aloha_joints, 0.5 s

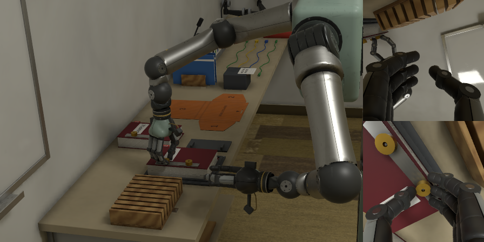R joints 76 8 -94 63 -78 -9 86, 574 -26 77, 0 1 -100, 52 86 1, 20, tips 0 -20 145, 23 15 146, 0 18 147, -23 14 147. L joints -23 52 -65 122 66 8 -92, 357 200 138, 98 -18 -7, 19 91 37, 15, tips 0 18 144, 23 -15 146, 0 -15 146, -23 -15 146. Torso joints 797. Base. Camera -31 1720 956, 27 -89 -38, -96 -27 -6
[-0.393, 0.905, -1.138, 2.133, 1.147, 0.144, -1.604, 0.12, 0.000, 0.018, 0.144, 0.023, -0.015, 0.146, 0.000, -0.015, 0.146, -0.023, -0.015, 0.146, 1.331, 0.135, -1.636, 1.107, -1.367, -0.161, 1.505, 0.16, 0.000, -0.020, 0.145, 0.023, 0.015, 0.146, 0.000, 0.018, 0.147, -0.023, 0.014, 0.147, 0.797, 0.000, 0.000, 0.000]

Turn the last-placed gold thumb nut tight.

[-0.393, 0.905, -1.138, 2.132, 1.147, 0.143, -1.602, 0.12, 0.000, 0.018, 0.144, 0.023, -0.016, 0.146, 0.000, -0.015, 0.146, -0.023, -0.016, 0.146, 1.291, 0.136, -1.562, 1.097, -1.404, -0.228, 2.592, 0.14, 0.000, -0.020, 0.145, 0.023, 0.015, 0.146, 0.000, 0.018, 0.147, -0.023, 0.014, 0.147, 0.797, 0.000, 0.000, 0.000]
